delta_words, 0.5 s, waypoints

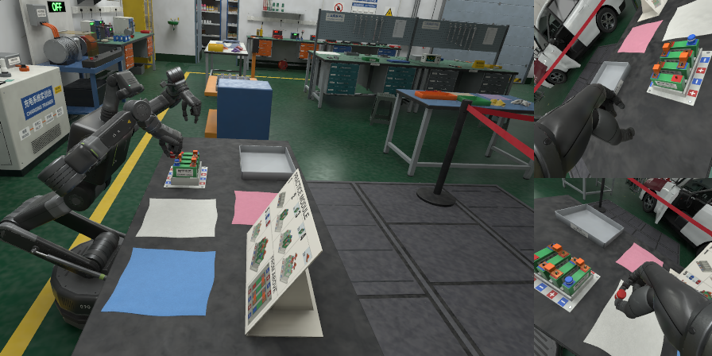R -320 511 1207, -6 97 25, 97 -1 25, 5, tips 15 33 124, 15 61 125, 6 45 63, -10 43 56, -22 42 51. L -339 510 1651, 0 100 0, -87 0 50, 27, tips 15 -18 125, 15 -76 125, 6 -44 74, -10 -40 66, -22 -39 60. Base. Camera 1513, 3 44 90, 100 -8 0

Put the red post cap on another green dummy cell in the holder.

R right 0 tipaway 0 close 5t501510497i502489497m500500500r500500500l501500500 L right 0 tipaway 0 close 1t500500500i500500500m500500500r500500500l500500500 B503581499
